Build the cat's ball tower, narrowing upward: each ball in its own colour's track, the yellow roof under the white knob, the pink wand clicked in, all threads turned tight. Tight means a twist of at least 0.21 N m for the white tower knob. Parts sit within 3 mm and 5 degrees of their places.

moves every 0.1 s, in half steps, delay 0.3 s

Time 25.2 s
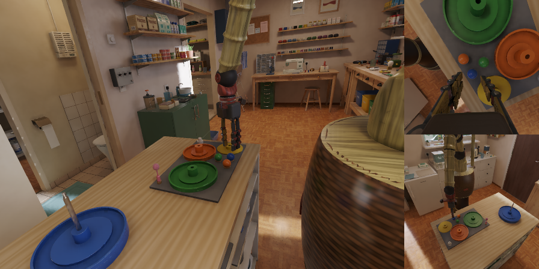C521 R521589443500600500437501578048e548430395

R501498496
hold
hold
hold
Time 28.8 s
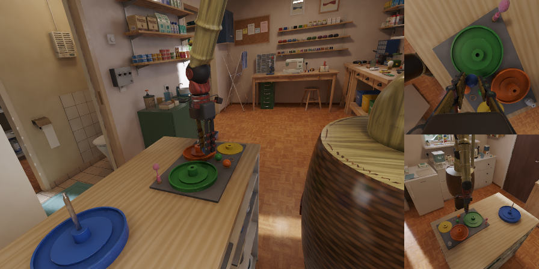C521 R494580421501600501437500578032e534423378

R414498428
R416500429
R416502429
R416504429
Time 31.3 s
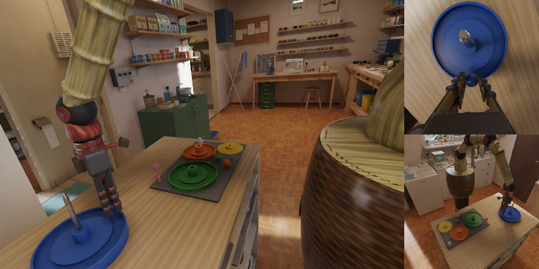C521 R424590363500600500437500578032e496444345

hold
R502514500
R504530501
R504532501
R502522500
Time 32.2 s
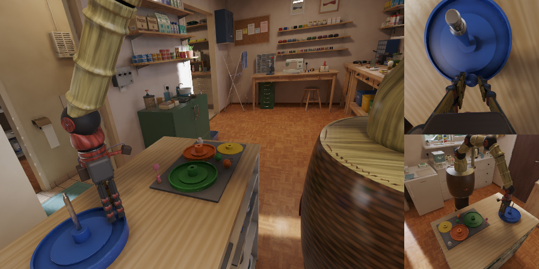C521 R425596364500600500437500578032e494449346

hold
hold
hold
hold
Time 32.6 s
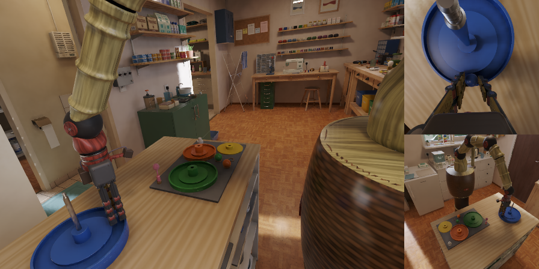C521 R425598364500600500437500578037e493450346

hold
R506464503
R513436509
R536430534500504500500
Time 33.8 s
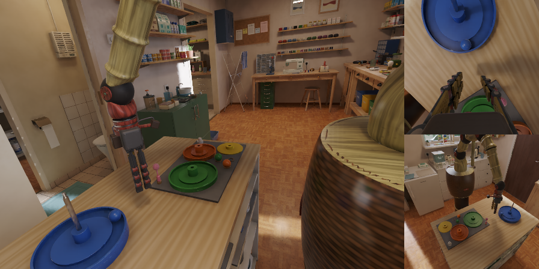C521 R444583383499600499447500585048e507433356

R581500575500516500500
R577506574500516500500
R574512569500514498500
R564518557502510498500
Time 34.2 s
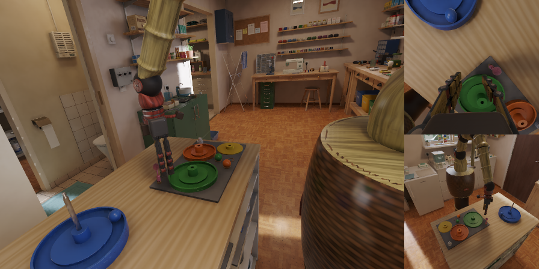C521 R461582399500600500457500590054e516430366

R550522544502508498500
R530522526
R512520511
R504510501
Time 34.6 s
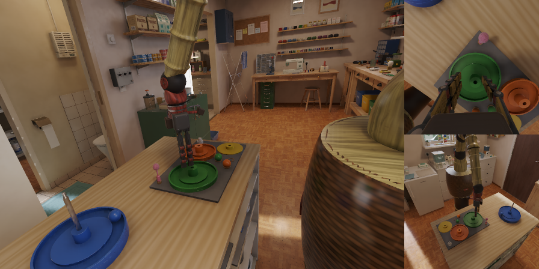C521 R476585414499600499466500594054e524430375

hold
hold
hold
hold
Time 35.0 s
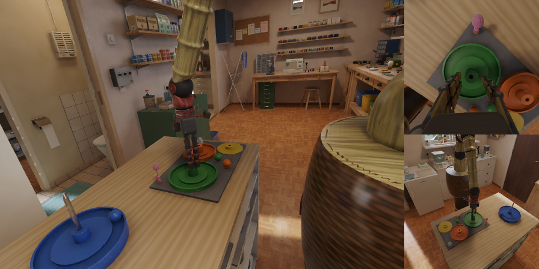C521 R480590418500600500468500595054e524433379

hold
hold
hold
R500498498
hold
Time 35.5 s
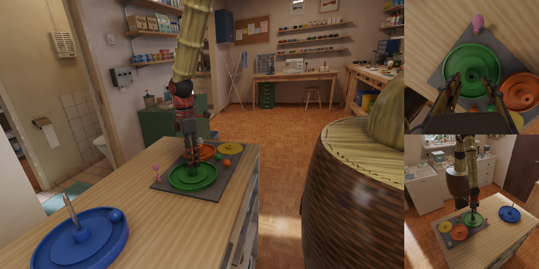C521 R480590418500600500468500595054e524433379

R500498498
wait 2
R502518498
R502538498
R503540496
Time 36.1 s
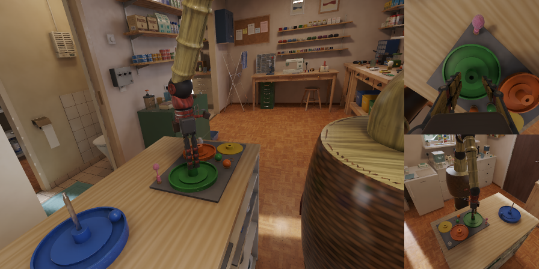C521 R480590418500600500468500595054e524433379

R500528500500500502473
R502520498
R502514498
hold
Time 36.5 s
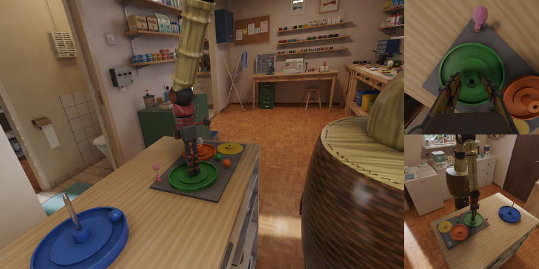C521 R480598417501600500468500595054e522438380

hold
hold
hold
hold
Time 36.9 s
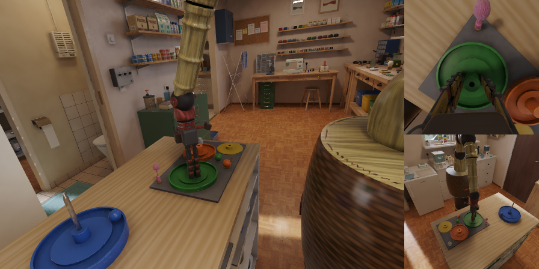C521 R480601417500600500468500595047e521441381

hold
R502466500
R502432500
R502406500
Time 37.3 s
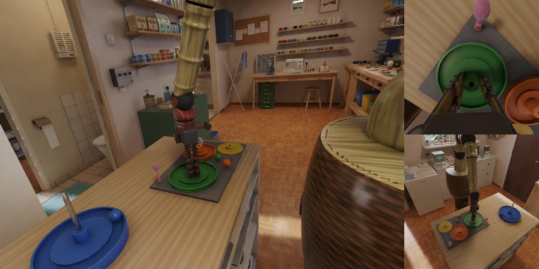C521 R480601417500600500468500595038e521441381

R501398494
R487400483
R469408470
R452426456
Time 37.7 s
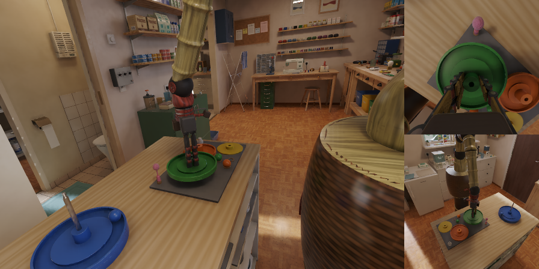C521 R480586417499600500468500595038e525432378

R438440443
R433452434
R430456431500500500500
R432462432
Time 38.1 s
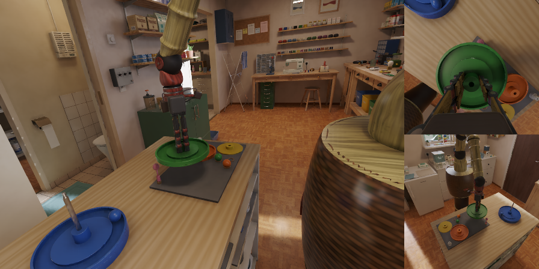C521 R472569410500600500468500595038e528420369

R432464432
R430468431
R430472431
R430476431
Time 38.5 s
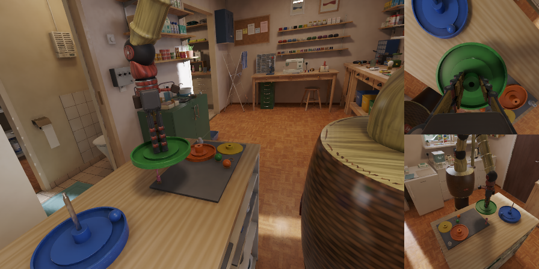C521 R456560395501600501468500595038e523417359

R429476433
R430478431
R430480431
R430482431
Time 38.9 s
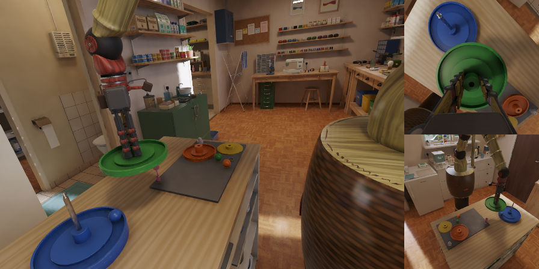C521 R440555380501600500468500595038e517418351

R428484431
R430490431
R433496434
R444502442
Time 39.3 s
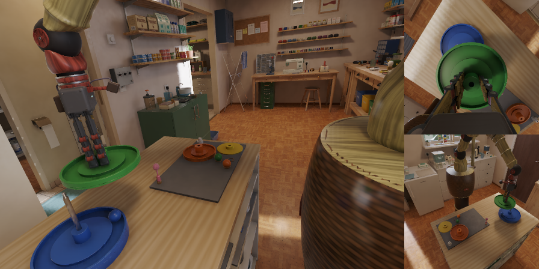C521 R424552364501600500468500595038e509422343

R456506455
R476512475
R492514490
hold
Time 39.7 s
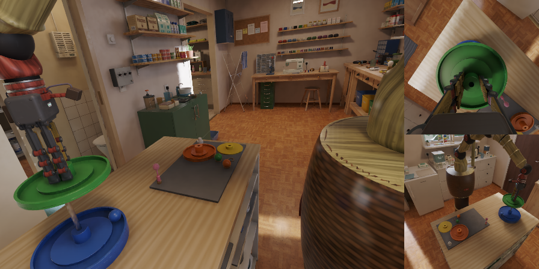C521 R410552351501600500468500595038e501429336

R504498501
hold
hold
hold
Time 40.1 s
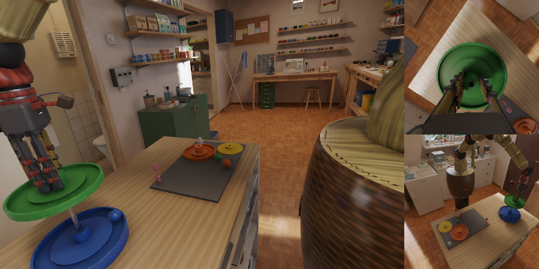C521 R407555348500600500468500595038e498432335

hold
hold
hold
R506494503
R506492503
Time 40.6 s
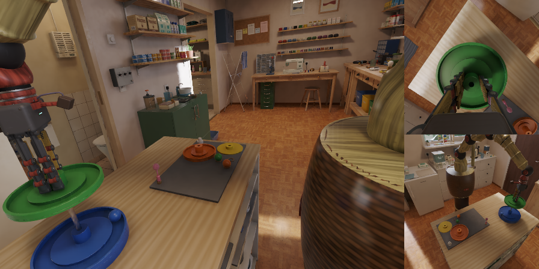C521 R407555348500600500468500595038e498432335

hold
hold
R504496501
hold
R504502501
